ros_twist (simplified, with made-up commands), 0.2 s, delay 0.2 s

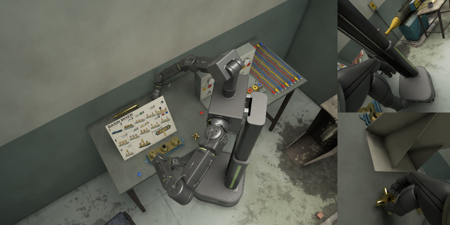R 556 -226 37, 10 0 -100, 11 99 1, 19, tips 12 21 105, 20 52 105, 5 52 105, -8 33 49, -17 33 44. L 261 280 141, 0 0 -100, 86 51 0, 62, tips 13 -2 105, 20 -77 106, 5 -77 106, -8 -34 55, -18 -33 50. Base. Camera 57 791 1692, 20 -49 -85, -96 -26 -8

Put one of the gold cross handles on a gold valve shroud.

right_twist: {linear: {x: -0.161, y: 0.050, z: 0.110}, angular: {x: -0.01, y: -0.01, z: 0.05}}
right_gripper: {position: 0.004}
right_thumb: {thumb_x: 0.000, thumb_y: -0.010, thumb_z: 0.005}
right_index: {index_x: 0.001, index_y: 0.003, index_z: 0.002}
right_middle: {middle_x: 0.001, middle_y: 0.003, middle_z: 0.003}
right_ring: {ring_x: 0.000, ring_y: 0.000, ring_z: 0.000}
right_little: {little_x: 0.000, little_y: 0.000, little_z: 0.000}
left_twist: {linear: {x: 0.000, y: 0.000, z: 0.000}, angular: {x: 0.00, y: 0.00, z: 0.00}}
left_gripper: {position: 0.062}
left_thumb: {thumb_x: 0.000, thumb_y: 0.000, thumb_z: 0.000}
left_index: {index_x: 0.000, index_y: 0.000, index_z: 0.000}
left_middle: {middle_x: 0.000, middle_y: 0.000, middle_z: 0.000}
left_ring: {ring_x: 0.000, ring_y: 0.000, ring_z: 0.000}
left_little: {little_x: 0.000, little_y: 0.000, little_z: 0.000}
cmd_vel: {linear: {x: 0.000, y: 0.000}, angular: {z: 0.00}}
